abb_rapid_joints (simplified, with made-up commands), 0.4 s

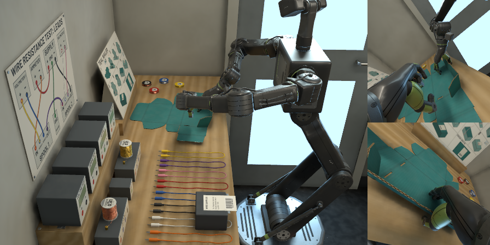R joints 63 52 -91 131 26 -84 92, 398 -172 14, 0 0 -100, 99 -13 0, 63, tips 13 22 123, 21 103 124, 4 95 122, -12 107 122, -29 104 102. L joints 94 33 -113 81 -14 47 89, 484 17 128, -6 -41 -91, 11 90 -41, 28, tips 15 -17 106, 16 -77 108, 6 -43 74, -9 -41 66, -21 -39 59. Torso joints 447. Base. Camera 487 1630 1051, 2 -85 -53, -100 -3 0
T_ROB_R: MoveAbsJ [63.1,52.0,-91.4,130.7,25.5,-84.0,91.7], v10, fine, tool0;
T_ROB_R: g_MoveTo 62.6;
T_ROB_R: Set_thumb [13.5,21.7,123.3];
T_ROB_R: Set_index [21.1,103.4,124.4];
T_ROB_R: Set_middle [4.0,95.2,121.8];
T_ROB_R: Set_ring [-12.5,106.8,122.0];
T_ROB_R: Set_little [-28.6,104.4,102.2];
T_ROB_L: MoveAbsJ [94.5,32.6,-113.2,80.7,-13.6,47.3,89.1], v10, fine, tool0;
T_ROB_L: g_MoveTo 28.1;
T_ROB_L: Set_thumb [15.4,-17.1,106.5];
T_ROB_L: Set_index [16.0,-77.1,107.7];
T_ROB_L: Set_middle [5.7,-43.4,74.0];
T_ROB_L: Set_ring [-9.5,-40.6,65.6];
T_ROB_L: Set_little [-21.1,-39.3,59.3];
Set_torso [447.0];
Set_base [0.0,0.0,0.0];

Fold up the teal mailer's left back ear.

T_ROB_R: MoveAbsJ [62.6,51.6,-91.8,128.3,29.2,-82.3,90.2], v30, fine, tool0;
T_ROB_R: g_MoveTo 60.0;
T_ROB_R: Set_thumb [14.0,21.6,123.4];
T_ROB_R: Set_index [20.7,100.6,125.0];
T_ROB_R: Set_middle [4.9,93.3,124.0];
T_ROB_R: Set_ring [-12.4,106.4,122.0];
T_ROB_R: Set_little [-28.6,104.5,102.2];
T_ROB_L: MoveAbsJ [97.6,35.0,-115.7,80.0,-16.1,51.1,90.5], v100, fine, tool0;
T_ROB_L: Set_thumb [15.5,-16.9,106.4];
T_ROB_L: Set_index [15.6,-76.5,107.2];
T_ROB_L: Set_middle [5.7,-43.4,74.1];
T_ROB_L: Set_ring [-9.5,-40.6,65.7];
T_ROB_L: Set_little [-20.9,-39.3,59.4];
Set_base [0.0,-0.2,0.0];
